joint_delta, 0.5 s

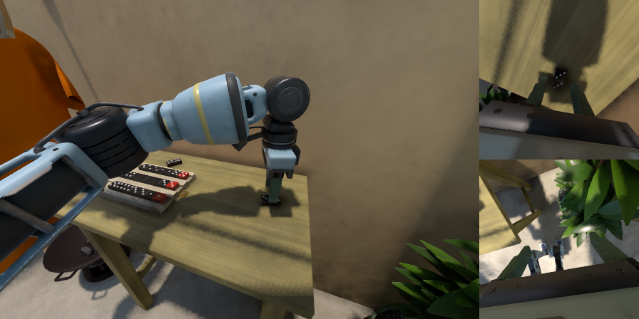R joints 160 43 -73 106 -61 115 -108, 484 -209 174, 0 0 -100, 0 -100 0, 110. L joints 148 19 -84 82 99 -101 -5, 618 76 44, 0 0 -100, 93 37 0, 44. Torso joints 78. Base. Camera 312 34 298, 80 33 -50, 38 -92 0

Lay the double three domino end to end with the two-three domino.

L477503493512482518504500
